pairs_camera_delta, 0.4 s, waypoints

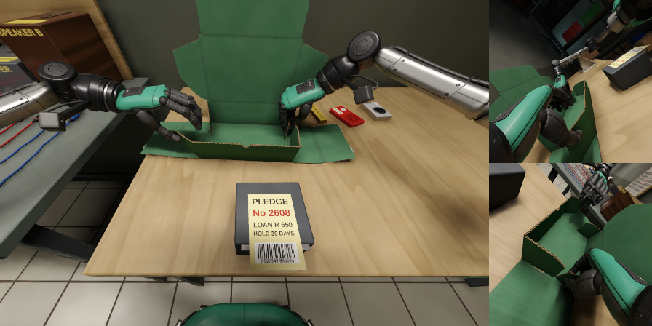R 125 -104 474, -1 54 84, -100 -6 2, 0, tips 14 43 123, 16 54 126, 7 46 60, -10 43 56, -22 42 51. L -137 -76 383, 56 51 65, -82 40 40, 54, tips 15 -11 124, 21 -80 125, 4 -80 125, -12 -81 122, -28 -83 109. Base. Head 0 30. Camera 333, 0 -65 -76

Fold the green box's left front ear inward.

R: position x=+3 y=+12 z=+16 rotation rx=-2.6 ry=+0.2 rz=-0.1 grip=+1 thumb thumb_x=+7 thumb_y=+38 thumb_z=-25 index index_x=+11 index_y=-45 index_z=-32 middle middle_x=+0 middle_y=-1 middle_z=+3 ring ring_x=+0 ring_y=+0 ring_z=+0 little little_x=+1 little_y=+0 little_z=+0 | L: position x=+18 y=-7 z=+10 rotation rx=-0.1 ry=+0.0 rz=-0.1 grip=-4 thumb thumb_x=-1 thumb_y=-4 thumb_z=+0 index index_x=+0 index_y=-1 index_z=+0 middle middle_x=+0 middle_y=+0 middle_z=+0 ring ring_x=+0 ring_y=+0 ring_z=+0 little little_x=+0 little_y=-1 little_z=+0 | base forward=+0 left=+0 turn_left=+0.0
